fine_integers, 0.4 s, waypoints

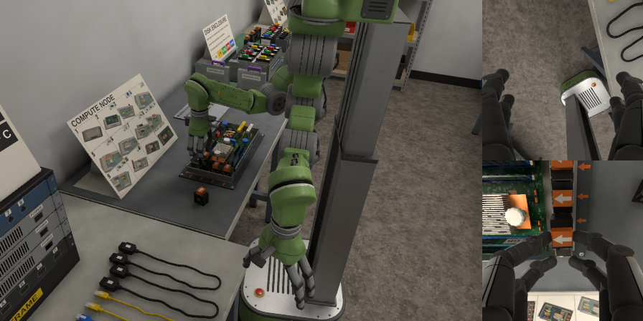R 406 40 93, 0 0 -100, 20 98 0, 22, tips 18 -19 147, 18 19 147, -18 15 146, -18 -16 146. L 115 607 179, 0 0 -100, 81 -58 0, 126, tips 18 74 147, 18 -74 147, -18 -74 147, -18 74 147. Base. Camera 157 1145 863, 8 -81 -58, -99 -12 4
40610,4000,9284,-3202,-31222,67,2195,1824,-1908,14673,1842,1887,14711,-1842,1522,14558,-1842,-1567,14594,11463,60712,17929,27911,14347,17,12610,1843,7399,14658,1842,-7407,14654,-1842,-7407,14654,-1842,7405,14655,0,0,0

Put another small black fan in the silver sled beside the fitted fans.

40621,4020,7673,-3218,-31304,-263,544,1824,-1053,14371,1842,628,14205,-1842,750,14253,-1842,-654,14292,11467,60735,17908,27907,14345,8,12610,1843,7399,14658,1842,-7407,14654,-1842,-7408,14654,-1842,7405,14655,0,-1,2
